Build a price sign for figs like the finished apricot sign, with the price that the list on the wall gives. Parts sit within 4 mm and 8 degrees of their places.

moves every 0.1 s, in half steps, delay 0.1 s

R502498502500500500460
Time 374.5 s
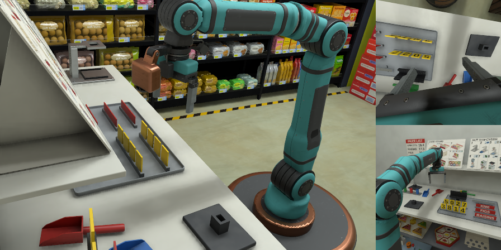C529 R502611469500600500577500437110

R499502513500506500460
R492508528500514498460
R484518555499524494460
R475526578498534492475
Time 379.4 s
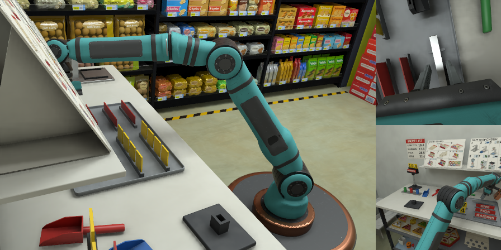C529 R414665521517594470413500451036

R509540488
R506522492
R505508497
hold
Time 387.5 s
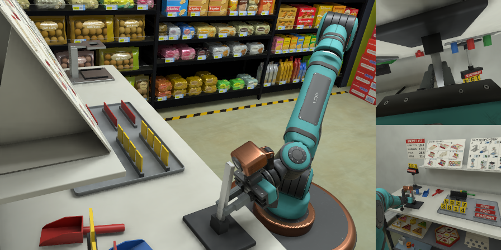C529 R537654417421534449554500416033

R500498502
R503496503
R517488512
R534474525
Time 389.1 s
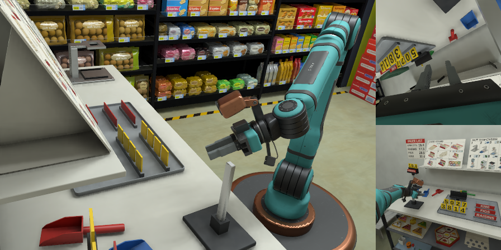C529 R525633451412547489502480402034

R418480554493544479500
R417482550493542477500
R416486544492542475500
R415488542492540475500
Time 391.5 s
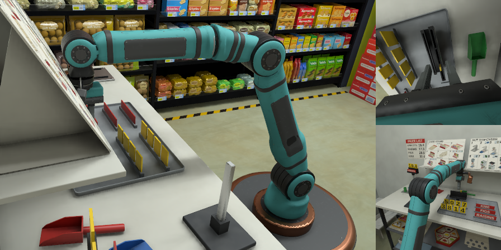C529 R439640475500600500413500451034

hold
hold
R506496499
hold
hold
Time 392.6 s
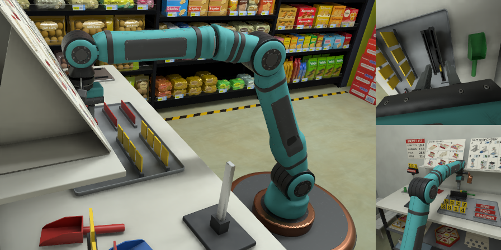C529 R439640474500600500413500451028

R502568498
R503578497
R504570499
R504552499
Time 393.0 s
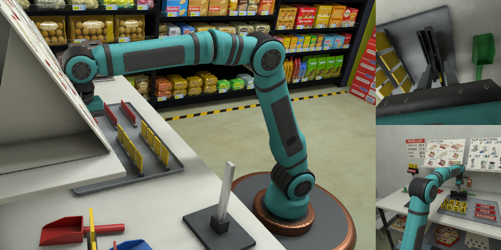C529 R439653474500600500413500451028

R502528500
hold
hold
R502498502498500500472
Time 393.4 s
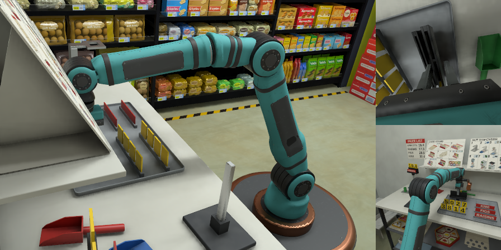C529 R439657474500600500413500451028

hold
hold
hold
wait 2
R504482501498500502500
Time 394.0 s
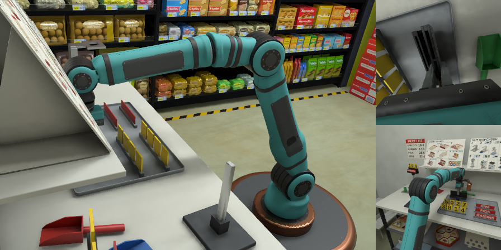C529 R439658474500600499413500451013

R506468501497500507500
R507444503496500509500
R511428504494500512500
R523410503496500509500
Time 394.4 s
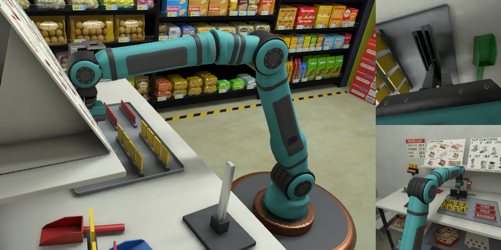C529 R440650474496600497413495451013

R541400501497500507500
R567400489
R588408474500498500500
R603420458
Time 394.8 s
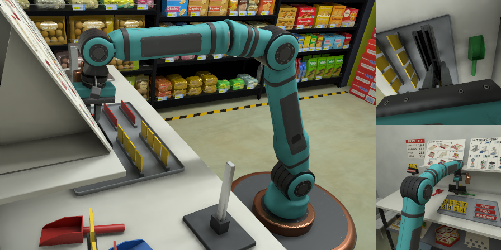C529 R449634473493600496413492451013

R607426449502496498500
R610432442501496496500
R608434436503496495500
R607438430
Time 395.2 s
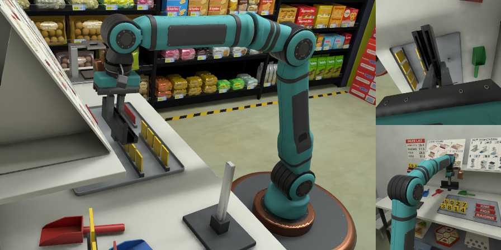C529 R465624465494600497414494450013

R606438424501498496500
R605442421501498496500
R602444417501498496500
R599446412501498496500
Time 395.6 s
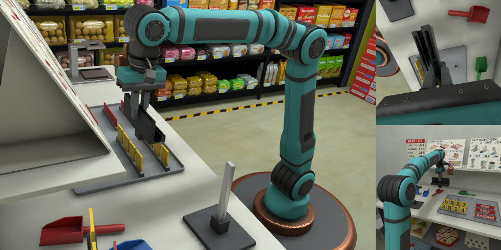C529 R485613450497600498414496448013

R598450408501496496500
R597456406
R597462402
R594468400500498498500
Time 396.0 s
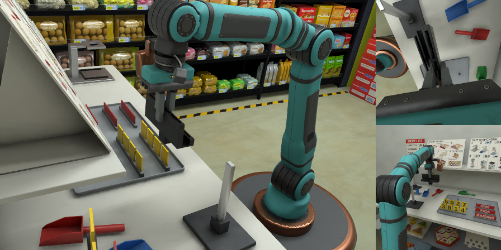C529 R502605434498600499415498447013

R591474397502498498500
R589480395
R583488399502498498500
R567492417500498498500
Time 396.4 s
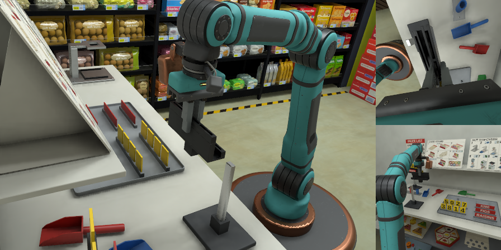C529 R517602416499600501416499446013

R548496440
R525498468
hold
hold
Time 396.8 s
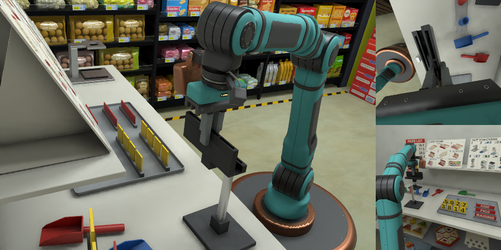C529 R523602408499600500416500446013

R500496502
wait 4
R499496504
hold
hold
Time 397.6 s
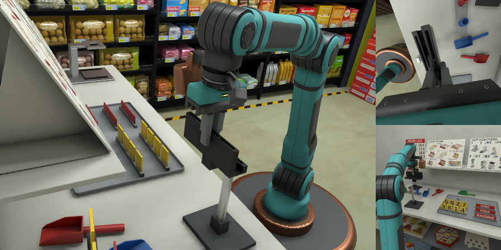C529 R523602408500600500416500446013

hold
hold
R519498512
R536498524
R556496537
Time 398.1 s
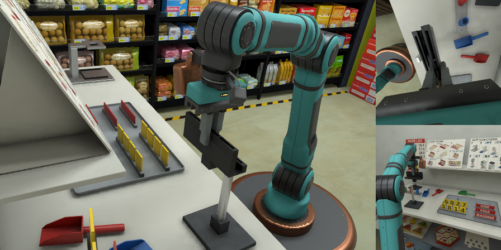C529 R524602409500600500416500446013

R563498541500500498500
R556506537
R543514527500500498500
R524520517
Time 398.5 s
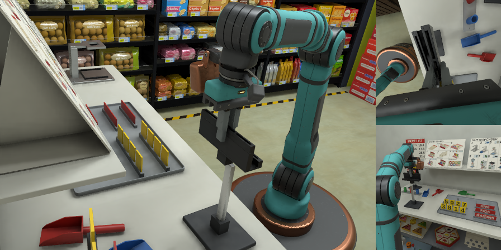C529 R533602414500600500416500446013

R512524509
R503530505
R500536502
R500534502
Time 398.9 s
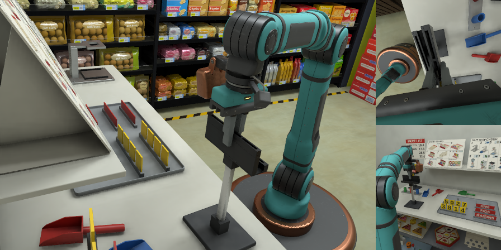C529 R536608416500600500416500446013

R502528502
R502516502
hold
R500500502
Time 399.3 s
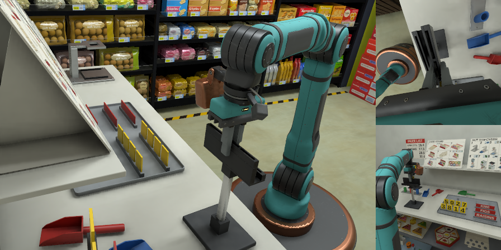C529 R536612416500600500416500446013

hold
hold
R500498502500500500513
hold
hold
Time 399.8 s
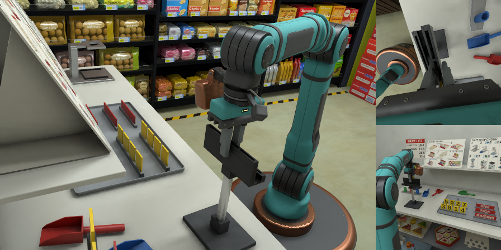C529 R536613416500600500416500446026

hold
R502486502
R502462502
R499428504
R495394505
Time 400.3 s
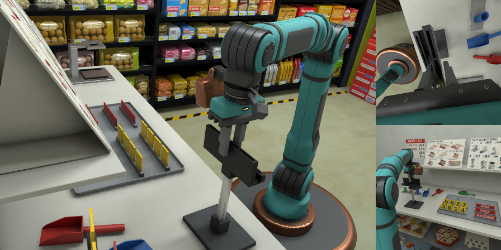C529 R536609416501600500416500446026

R483378516
R466378530500502500500
R447400555
R432430581
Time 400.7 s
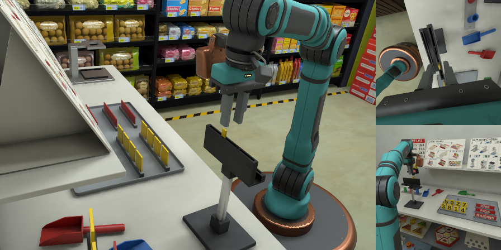C529 R533592418500600500416500446026

R422464600
R419492611
R420514615500502500500
R424528616
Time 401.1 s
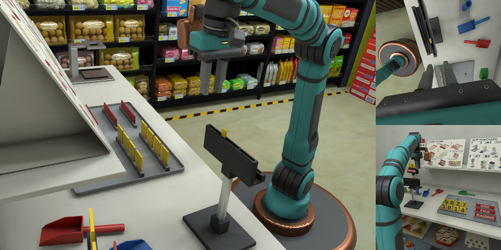C529 R519584436501600499416500446026

R425534614500502502500
R425538612
R425540614
R425540614500502502500
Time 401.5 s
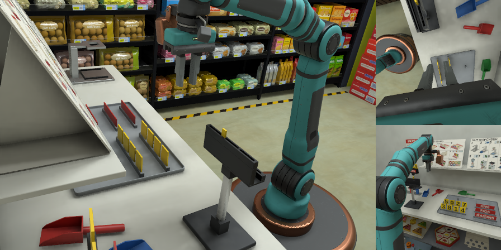C529 R507589453501600499415500447026

R427542613
R427540613
R427540613502502502500
R425540614
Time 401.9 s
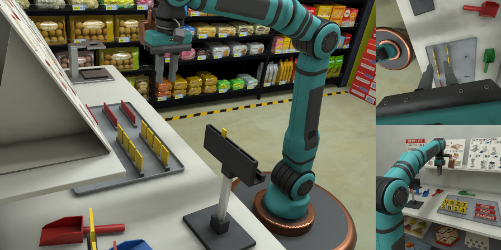C529 R493597474501600499415500448026

R425542612
R427542611
R427546611
R429548611500502502500
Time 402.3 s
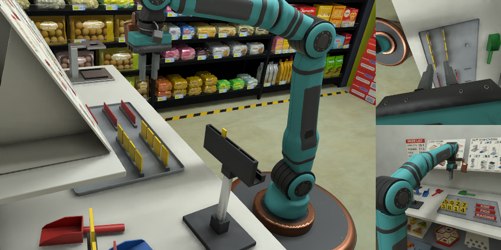C529 R481604491501600499414500448026

R430554608
R432558606
R435566603502502500500
R437572601
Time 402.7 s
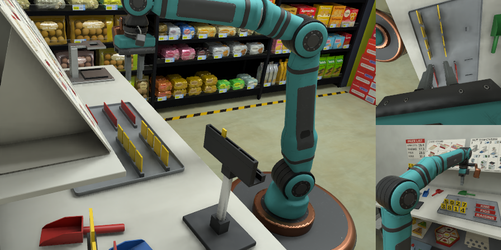C529 R467614512500600499414500449026

R438576598
R442580595
R445586593500502502500
R449590590
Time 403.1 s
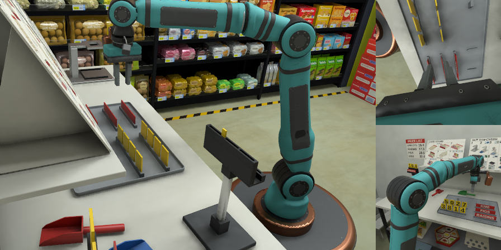C529 R457626527501600499414500450026

R450592585
R451592583502502502500
R457582571
R468562557
